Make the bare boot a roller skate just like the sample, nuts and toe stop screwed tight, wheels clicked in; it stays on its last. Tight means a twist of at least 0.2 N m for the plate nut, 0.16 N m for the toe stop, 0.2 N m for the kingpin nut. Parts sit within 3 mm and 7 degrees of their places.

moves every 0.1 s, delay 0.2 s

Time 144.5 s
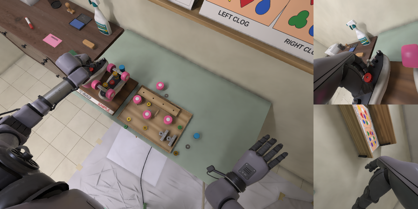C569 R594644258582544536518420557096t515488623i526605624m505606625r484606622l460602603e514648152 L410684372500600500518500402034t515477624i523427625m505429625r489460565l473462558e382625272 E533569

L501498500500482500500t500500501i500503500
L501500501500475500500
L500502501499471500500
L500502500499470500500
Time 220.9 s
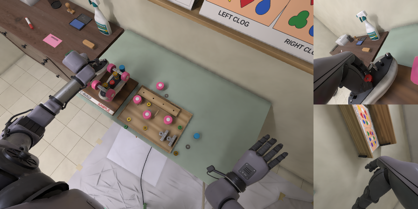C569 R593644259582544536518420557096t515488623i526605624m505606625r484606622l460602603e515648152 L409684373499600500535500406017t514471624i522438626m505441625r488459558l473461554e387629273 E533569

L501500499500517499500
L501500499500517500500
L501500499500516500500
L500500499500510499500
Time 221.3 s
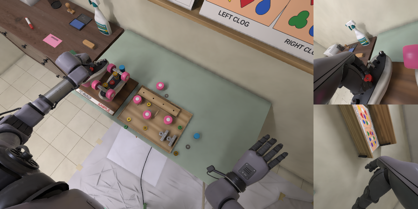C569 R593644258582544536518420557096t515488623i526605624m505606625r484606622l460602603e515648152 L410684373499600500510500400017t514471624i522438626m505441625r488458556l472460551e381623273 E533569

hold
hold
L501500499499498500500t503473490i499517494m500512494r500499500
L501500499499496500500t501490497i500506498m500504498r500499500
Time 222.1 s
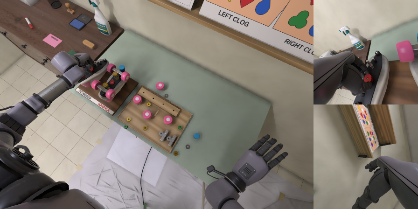C569 R593644258582544536518420557096t515488623i526605624m505606625r484606622l460602603e515648152 L410684373500600500500500400020t514473624i522436627m505439626r488458556l472460551e380622273 E533569

Lt500503500i500498500m500498500
Lt500506499i501493499m500493499r500501503l500501502
Lt500506500i501491499m500489500r500501505l500501504
Lt501502500m500492499r500501507l501502505
Li501493499m500497500r500501506l500501505
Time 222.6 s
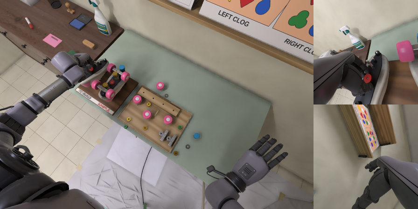C569 R594644258582544536518420557096t515488623i526605624m505606625r484606622l460602603e514648152 L410684373500600500501500400028t514477624i522433626m505434625r488459558l473461552e380621273 E533569

L500499501t501498500i501494500m500501500r500501505l500501504
L501498500500499500500
L501498499500495500500t500499500i500502501
L500498500500489500500i500504501l500500501
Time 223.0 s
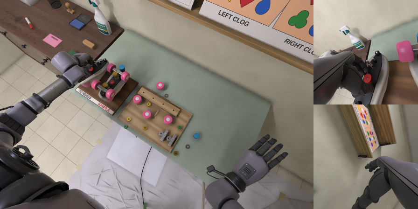C569 R594644259582544536518420557096t515488623i526605624m505606625r484606622l460602603e514648152 L410684373500600500501500400035t515477624i523426625m505429625r489460565l473462558e379621273 E533569

L500498500500484500500
L501499500500479500500
L500501500500476501500
L500502500500475501500
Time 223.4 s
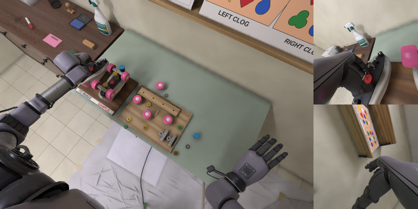C569 R593644258582544536518420557096t515488623i526605624m505606625r484606622l460602603e514648152 L410683373500600500520500402033t515477624i523429626m505430625r489460566l473463560e384626273 E533569

L500502500500476500500
L500502501500476500500
L500502501500476501500
L500502500500475501500
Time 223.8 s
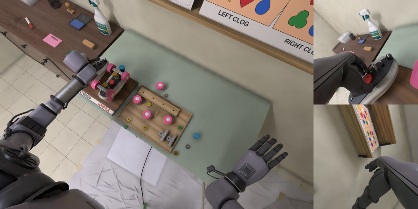C569 R593644258582544536518420557096t515488623i526605624m505606625r484606622l460602603e514648152 L410683373501600500554500416033t515477624i523429626m505430625r489460566l473463560e395634275 E533569

L500502500499480501500
L500501500499490500500
L500500500
hold
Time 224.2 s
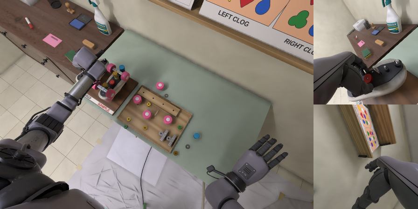C569 R594644258582544536518420557096t515488623i526605624m505606625r484606622l460602603e514648152 L410684373500600500578500437033t515477624i523429626m505430625r489460566l473463560e405637278 E533569

hold
L500500501t500497500i500504500m500503500
L499500501t500496500i499506500m500505500
Lt500496500
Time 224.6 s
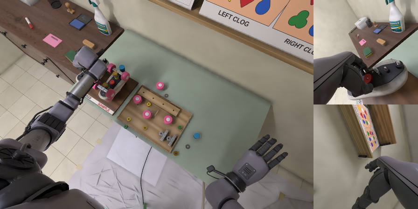C569 R594644258582544536518420557096t515488623i526605624m505606625r484606622l460602603e514648152 L410684373500600500578500438032t515477624i523429626m505430625r489460566l473463560e405637279 E533569

Lt500496500i499506500m500505500
Lt500501500i499506500m500505500
Li499506500m500505500
Li500501499m500505500
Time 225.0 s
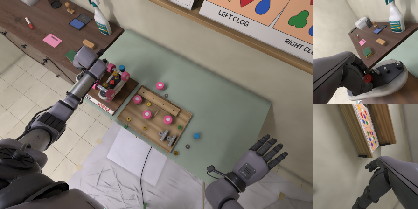C569 R594644258582544536518420557096t515488623i526605624m505606625r484606622l460602603e514648152 L410684373500600500578500438023t515474625i522436626m505436625r489460566l473463560e405637279 E533569

L500501500500501500500m500505500
L501501500500507500500t500498500i500502499m500501500
L501500499501514500500t501485497i499510498m500505498r500499499l500500499
L501500499501517500500t502475493i499515496m500509495r500500497l500500497
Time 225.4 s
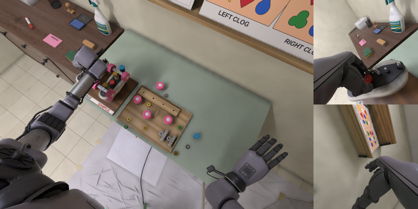C569 R594644258582544536518420557096t515488623i526605624m505606625r484606622l460602603e515648152 L409684374500600500577500436022t515476625i522438625m505440626r489460566l473463560e403637278 E533569

L501500499500517500500t502475492i499516495m500511494
L501500500500517500500t502473490i499518493m500512493r500500497
L501500500500517500500t503473490m500512494r500500497l500500498
L501500499500517500500t503471489i498519493m500513494l500500498
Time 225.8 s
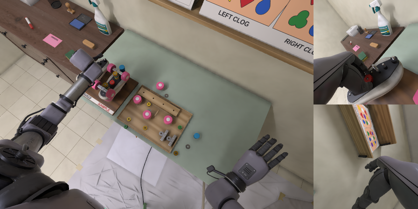C569 R594644259582544536518420557096t515488623i526605624m505606625r484606622l460602603e515648152 L409684373499600500559501419017t515472624i522439626m505441625r489460563l473463557e396634275 E533569

L501500499500517499500t504469488i498520492m500514493r500500497l500500498
L501500499500517499500t504468486i498521491m500515492l500500498
L500500499500517500500r500499497l500499498
L501500499499517500500l500499498
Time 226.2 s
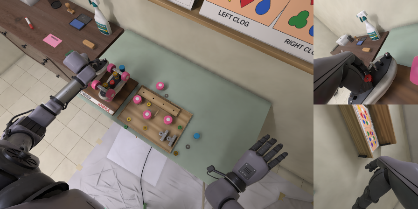C569 R593644259582544536518420557096t515488623i526605624m505606625r484606622l460602603e515648152 L410684373499600501535501406017t515472624i522439626m505441625r489460560l473463555e388629273 E533569

L501500499499517500500r500499498l500499498
L500500499500517499500
L500500499500516499500
L500500499500509500500r500498499l500499499
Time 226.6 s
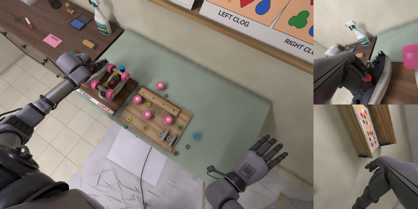C569 R593644259582544536518420557096t515488623i526605624m505606625r484606622l460602603e515648152 L410684373499600500510501400017t515471624i522439626m505441625r488459557l473461552e381623273 E533569

hold
hold
L500500500499498500500t503476491i499516494m500512494l500499500
L500499500499497500500t501491498i500506498m500504498l500500501
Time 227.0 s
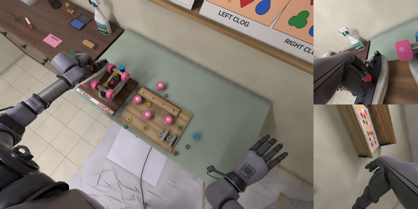C569 R594644258582544536518420557096t515488623i526605624m505606625r484606622l460602603e515648152 L410684373499600501498501400017t515471624i522439626m505441625r488457556l472461551e379622273 E533569

Lt500501500i500499500m500499500r500501500l500501500
L500499499500499500500l500501500
L500500499500499500500i500499500m500499500
L500500500t500500499
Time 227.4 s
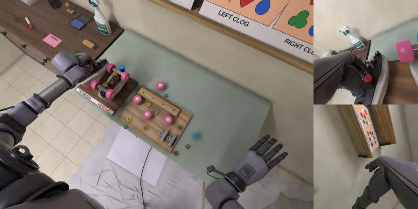C569 R593644258582544536518420557096t515488623i526605624m505606625r484606622l460602603e514648152 L410684373499600500501500400020t514473624i522437626m505439625r488457556l472461551e380622273 E533569

Lt500503500i500498500m500498500
Lt501506500i501492499m500492499r500501503l500501502
Lm500489499r500501505l500501505
Lt500502501m500493500r500502506
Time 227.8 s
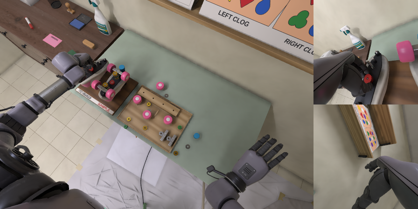C569 R593644258582544536518420557096t515488623i526605624m505606625r484606622l460602603e514648152 L410684373499600500501500400024t514475624i522435626m505437625r488458556l473461551e380622273 E533569

L500500500t500499500r500501506l500501505
L500499499499499499500t500498500i500500501r500501505l500500504
L501498498499496499500i500501500m500501500l500500503
L500497499500491500500r500500502
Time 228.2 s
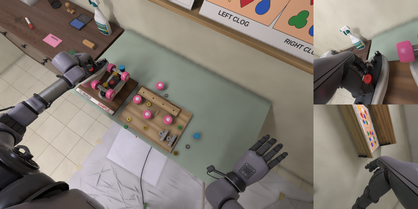C569 R594644258582544536518420557096t515488623i526605624m505606625r484606622l460602603e514648152 L410684373500600500502500400035t515478624i523428625m505429625r489460563l473462557e380622273 E533569

L500498500500485500500
L501499500500479500500
L501500500500476500500
L500502500500475500500
